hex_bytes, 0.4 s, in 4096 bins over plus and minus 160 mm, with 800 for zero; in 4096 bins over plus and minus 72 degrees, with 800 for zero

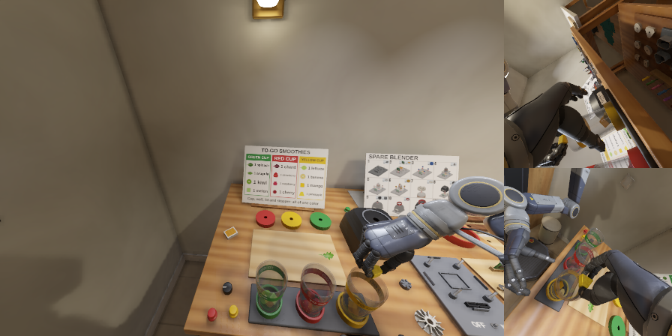R 289 403 225, 1 100 0, -100 1 4, 21, tips 15 28 125, 24 64 126, 6 64 126, -10 41 61, -22 40 55. L 276 548 133, 8 18 98, -100 0 8, 96, tips 15 12 123, 21 -106 124, 4 -106 125, -13 -107 122, -27 -102 104. Base. Camera 614, 0 50 87, 100 0 0

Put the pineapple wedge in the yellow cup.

8577FE9747FD7FD713EEC800800800800800800800800800800800800800800800800800800800800800000800800800800800800800800800800800800800800800800800800
